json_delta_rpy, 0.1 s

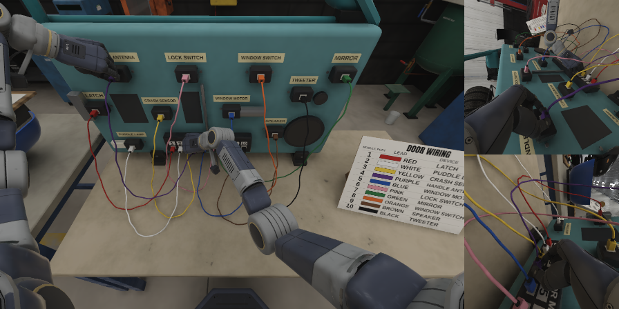R 657 154 135, 65 2 -76, -7 100 -4, 0, tips 26 43 120, 15 63 126, 7 45 62, -10 43 56, -22 42 51. L 656 364 447, 66 2 -75, 2 100 5, 3, tips 17 -34 124, 17 -59 125, 7 -45 63, -10 -43 56, -22 -42 51. Base. Head 0 48. Camera 107 3 710, 67 0 -74, 0 -100 0

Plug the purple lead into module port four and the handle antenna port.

{"right": {"position": {"x": -1.6, "y": 0.1, "z": 0.1}}, "left": {"position": {"x": -1.8, "y": 0.3, "z": 0.5}, "grip": 0.00}}
